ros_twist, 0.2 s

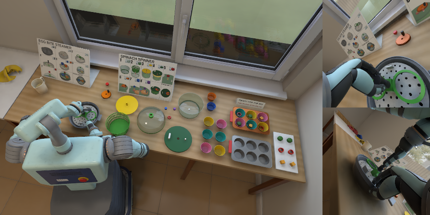R 355 31 38, 37 19 -91, 81 41 42, 3, tips 14 32 104, 19 47 105, 4 49 104. L 446 78 100, 0 0 -100, -95 -31 0, 21, tips 13 -22 104, 18 -55 105, 3 -56 105. Base. Camera -298 -378 1354, 51 -6 -86, -6 -100 3

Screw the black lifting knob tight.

right_twist: {linear: {x: 0.000, y: 0.000, z: 0.000}, angular: {x: 0.00, y: 0.00, z: 0.00}}
right_gripper: {position: 0.000}
right_thumb: {thumb_x: 0.000, thumb_y: 0.000, thumb_z: 0.000}
right_index: {index_x: 0.000, index_y: 0.000, index_z: 0.000}
right_middle: {middle_x: 0.000, middle_y: 0.000, middle_z: 0.000}
left_twist: {linear: {x: -0.001, y: -0.003, z: 0.001}, angular: {x: -0.01, y: 0.04, z: -1.02}}
left_gripper: {position: 0.006}
left_thumb: {thumb_x: 0.000, thumb_y: 0.000, thumb_z: 0.000}
left_index: {index_x: 0.000, index_y: 0.000, index_z: 0.000}
left_middle: {middle_x: 0.000, middle_y: 0.000, middle_z: 0.000}
cmd_vel: {linear: {x: 0.000, y: 0.000}, angular: {z: 0.00}}
